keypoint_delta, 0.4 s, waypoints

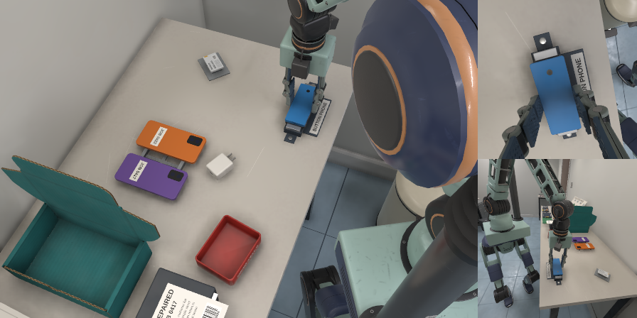R 99 869 682, 1 100 0, 93 0 -38, 45. Base. Camera 917, -4 85 52, 100 5 0

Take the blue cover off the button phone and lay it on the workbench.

R498484502509500496491500503 B500500500
